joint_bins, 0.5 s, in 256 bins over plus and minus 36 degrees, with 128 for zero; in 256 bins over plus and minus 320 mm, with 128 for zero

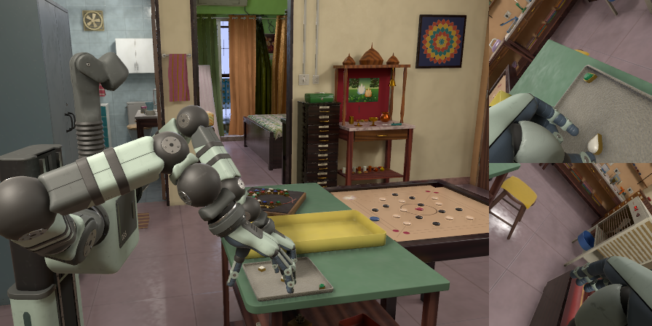R joints 163 61 42 105 70 -13 -51, 479 -363 234, 0 1 -100, 100 0 0, 81, tips 13 -10 103, 18 89 104, 3 90 105, -11 90 102. L joints 137 -11 26 105 29 2 26, 541 61 41, 0 -2 -100, -98 -17 0, 13, tips 12 -21 105, 13 -58 105, 5 -37 63, -8 -34 55. Torso joints 621. Base. Camera 487 -1018 595, -5 97 -23, 100 5 -1

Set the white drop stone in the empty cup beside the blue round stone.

128 128 128 128 128 128 128 255 128 128 128 128 128 128 128 128 128 128 128 128 117 125 125 126 128 137 130 42 128 128 128 128 128 128 128 128 128 128 128 128 128 128 128 128
